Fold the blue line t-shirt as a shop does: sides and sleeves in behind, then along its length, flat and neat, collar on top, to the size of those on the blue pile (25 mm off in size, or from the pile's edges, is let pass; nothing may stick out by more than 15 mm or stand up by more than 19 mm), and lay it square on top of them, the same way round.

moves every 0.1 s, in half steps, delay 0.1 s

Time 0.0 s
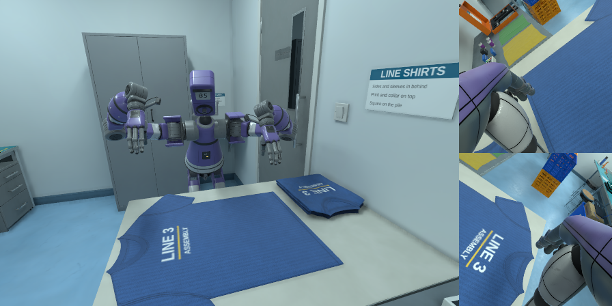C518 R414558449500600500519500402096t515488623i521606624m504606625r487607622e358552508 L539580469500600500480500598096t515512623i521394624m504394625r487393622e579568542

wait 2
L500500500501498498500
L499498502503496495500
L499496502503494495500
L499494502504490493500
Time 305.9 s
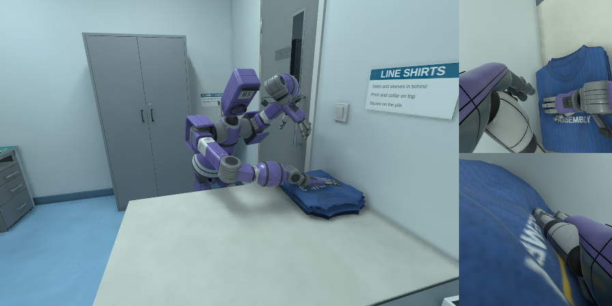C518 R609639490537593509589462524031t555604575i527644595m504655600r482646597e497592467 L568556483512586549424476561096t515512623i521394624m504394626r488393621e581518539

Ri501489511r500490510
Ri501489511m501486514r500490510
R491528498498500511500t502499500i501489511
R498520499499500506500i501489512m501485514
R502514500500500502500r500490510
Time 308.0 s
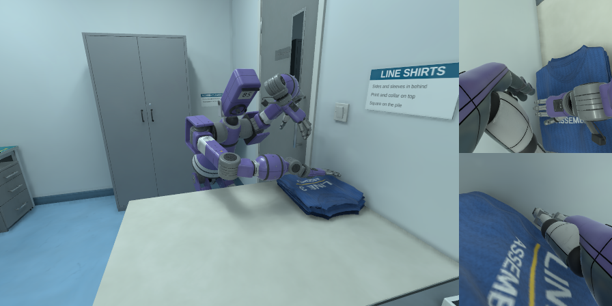C518 R608627494539591510588459524029t555604574i526643597m505653602r483644598e496588465 L568556483512586549425476561096t515512623i521394624m504394626r488393621e581519539

R468504547
R469504549500498502500
R472502544
R476502537
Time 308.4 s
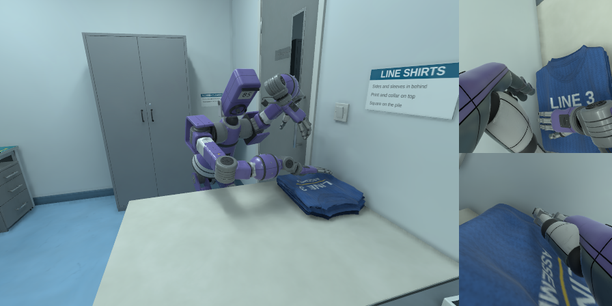C518 R602628504538592511588460525029t555604574i526643597m505653602r483644598e492592464 L568556483512586549425476561096t515512623i521394624m504394626r488393621e581519539

R483508525e494510501
R494518510
R498526500
R500528500
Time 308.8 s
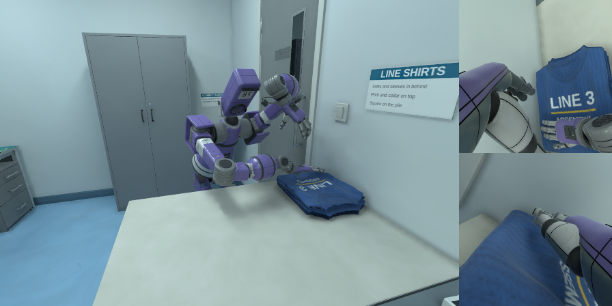C518 R599631508538592511588461525029t555604574i526643597m505653602r483644598e491595465 L568556483512586549425476561096t515512623i521394624m504394626r488393621e581518539

R500524500
R500524502
R500526500
R500526500
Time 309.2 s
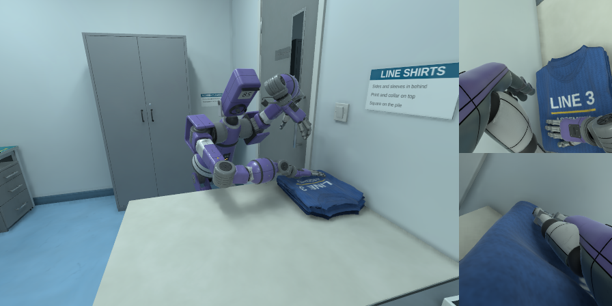C518 R599635508538592511588460525030t555604574i526643597m505653602r483644598e491597466 L568556483512586549425476561096t515512623i521394624m504394626r488393621e581518539

R496524499499500502500
R491518498496500507500
R489520497497500511500i501499502
R489522497497500513500i501497503
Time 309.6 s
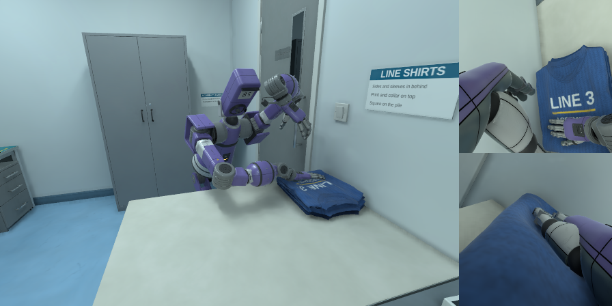C518 R598639508537592510589461525032t555604574i526646594m504656599r483646596e490599466 L568556483512586549424476561096t515512623i521394624m504394626r488393621e581518539

R486526495496500515500i501495505m500495506r500497504
R485528496496500517500i501494507m500493509r499495506
R485530496496500515500i501492510m500491511r500493508
R486528495497500513500i502491511m501489514
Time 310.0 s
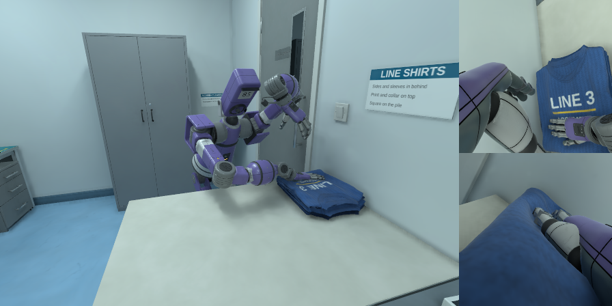C518 R597640507533594509590465526035t555604574i526649589m504660593r482650591e491598466 L568556483512586549424476561096t515512623i521394624m504394626r488393621e581518539

R489528497i502489514m501487516r500490512
Ri502487515m501485517r500489513
Ri502486515m501484518r500488513
Ri502486516m501483518r500488514
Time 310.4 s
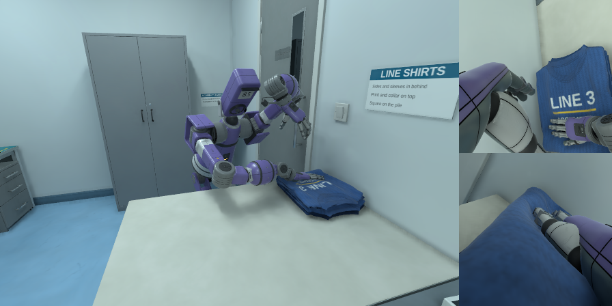C518 R596640507534594509590465526035t555604574i526648591m504659594r482649592e490598465 L568556483512586549424476561096t515512623i521394624m504394626r488393621e581518539

Ri502486515m501482518r500487513
Ri502485515m501482518r500487513
Ri502485515m501481518r500487513
Ri502485515m501481518
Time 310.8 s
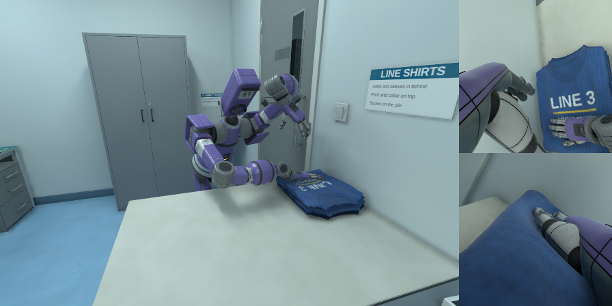C518 R596639507535593509590464526032t555604574i526646594m504656598r482646595e490598465 L568556483512586549424476561096t515512623i521394624m504394626r488393621e581518539

Rm501481518r501488513
Ri502485515m502481518r501488513
Ri502484515m502480519r501487512
Rr501487512
Ri502484514
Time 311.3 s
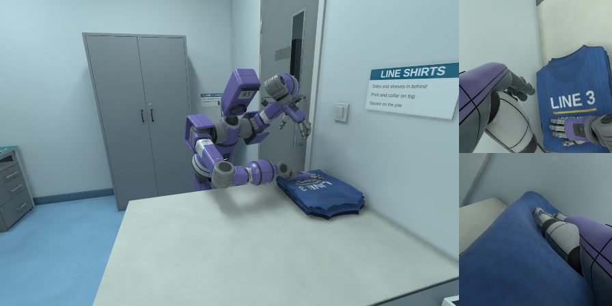C518 R597638507535593509589463526031t555604574i526644596m504655600r482645597e490598465 L568556483512586549424476561096t515512623i521394624m504394626r488393621e581518539

Rm502480518
hold
R491534496497500515500
R498526499498500511500m502480518
R504518501501502506500i502486513
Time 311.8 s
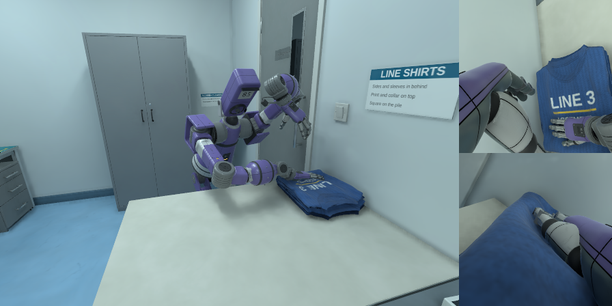C518 R597638507537593510589462526029t555604574i527642598m504653602r482643599e490598466 L568556483512586549424476561096t515512623i521394624m504394626r488393621e581519539

R507512502500502502500r500491509
R506504501500500502500i501490509r500494506
R502494501i501494506m500488510r500497503
R500480500i501497503m500491507r500499500e512468491
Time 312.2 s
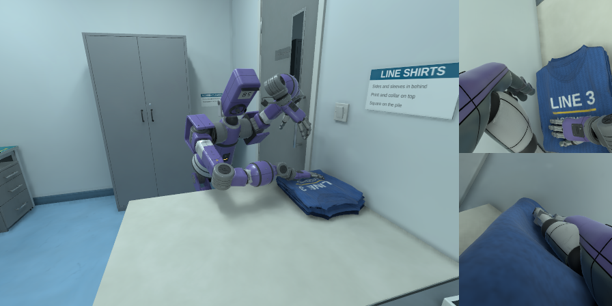C518 R599636508541590512587457525021t555604574i528635606m505645611r483637606e490600466 L568556483512586549425476561096t515512623i521394624m504394626r488393621e581518539

R498468500i500498501r499501499
R498462500i500503497m500496503r499506494
R500462500i499508492m500501499r499508493
R500472500i498508492m499509493r500507493
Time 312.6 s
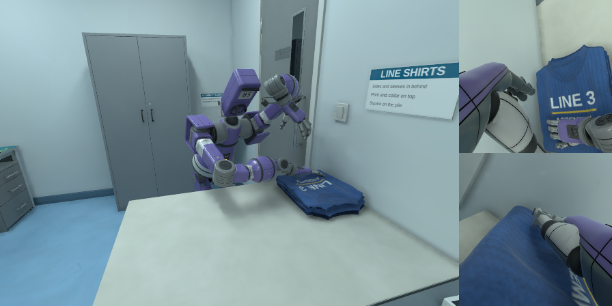C518 R599630508538592511588460525017t556604574i528634606m505638616r482639603e491594464 L568556483512586549425476561096t515512623i521394624m504394626r488393621e581519539

Ri499507493m499511490
Ri499504496m499510491
Rm500508492
Ri500501499
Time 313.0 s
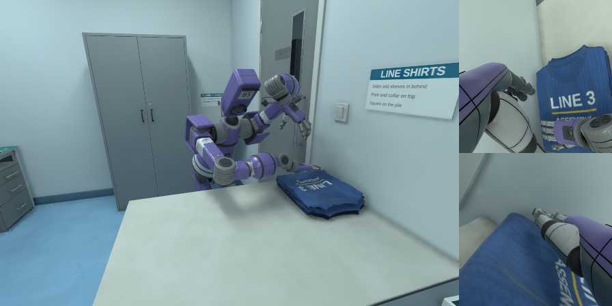C518 R599627508538592511588461525027t555604574i527643597m504649606r482645598e492593464 L568556483512586549425476561096t515512623i521394624m504394626r488393621e581519539

R488500495m500503497
R468500487
R449502477
R438502472500500498500m500500499
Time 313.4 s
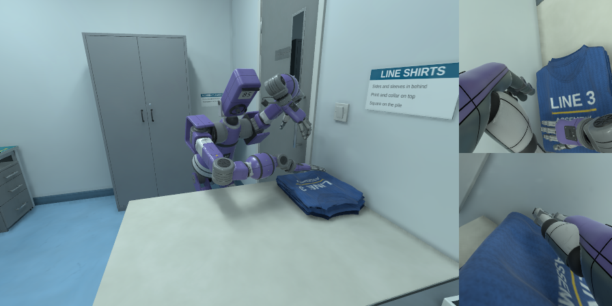C518 R594627506538592511588461525030t555604574i527644597m504654602r482645598e486593461 L569556483512586549425476561096t515512623i521394624m504394626r488393621e581519539

R429502470
R423502470501498498500e420488474
R420502466
R419502464
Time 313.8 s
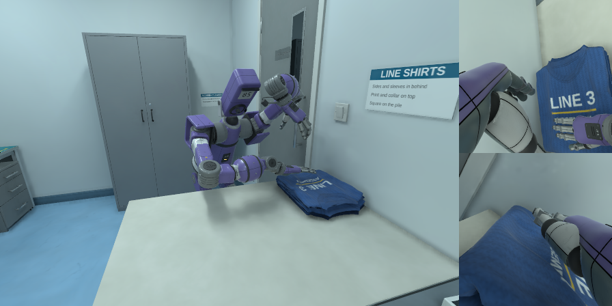C518 R579627500540591511587459526030t555604574i527644597m504653601r482645598e468592456 L569556483512586549425476561096t515512623i521394624m504394626r488393621e581519539

R422502468502498500500m500500501
R426502469
R434502473
R447502478500500500500
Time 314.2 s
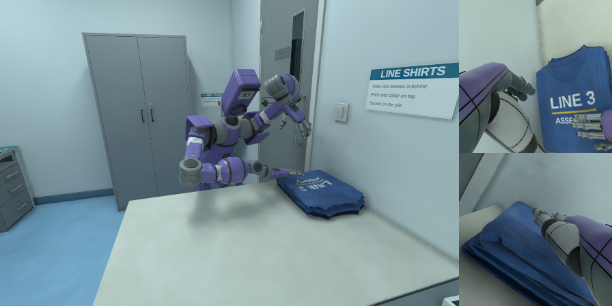C518 R564628493540591512587458526030t555604574i527644597m504654602r482645598e455589455 L568556483512586549425476561096t515512623i521394624m504394626r488393621e581519539

R466510486m500500499
R484520492
R496526499m500500499
R500530500
